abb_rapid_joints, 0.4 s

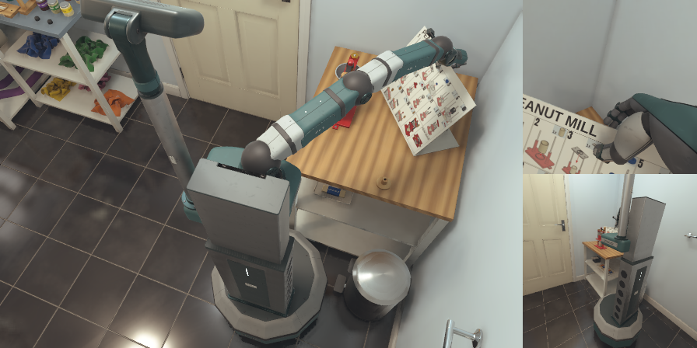R joints 38 70 33 34 36, 737 -484 1016, 37 16 -91, 41 -91 0, 37, tips 15 21 125, 24 73 125, 6 73 125. Torso joints 679. Base. Camera -506 -250 2125, 47 21 -86, 32 -95 -6
MoveAbsJ [37.8,70.0,33.0,34.0,36.3], vmax, fine, tool0;
g_MoveTo 37.0;
Set_thumb [15.1,21.2,124.6];
Set_index [23.6,73.1,125.2];
Set_middle [6.4,73.3,125.5];
Set_torso [678.8];
Set_base [0.0,0.0,0.0];

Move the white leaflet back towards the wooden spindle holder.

g_MoveTo 25.0;
Set_thumb [15.4,27.4,124.6];
Set_index [23.6,68.1,125.2];
Set_middle [6.4,65.8,125.5];
